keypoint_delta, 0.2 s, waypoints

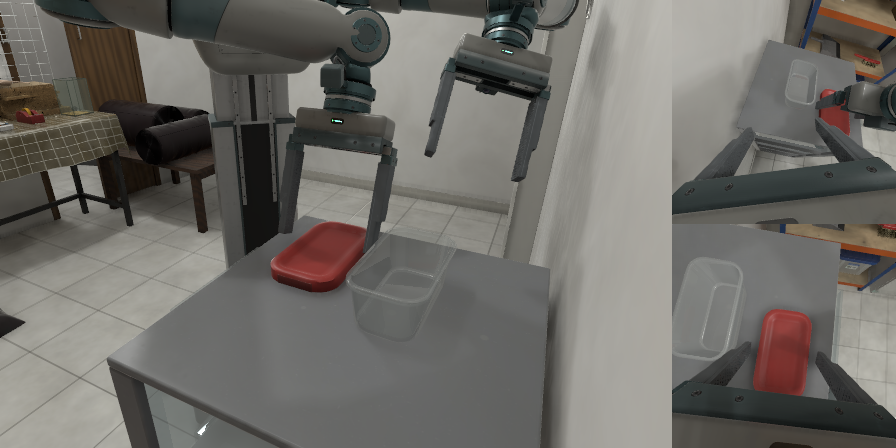R -10 263 526, -15 94 -31, -90 0 44, 120. L 195 166 567, -27 80 -53, -96 -23 14, 114. Camera 298, 0 43 90, 100 -1 0

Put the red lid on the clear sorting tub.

R500516500501500500501500500
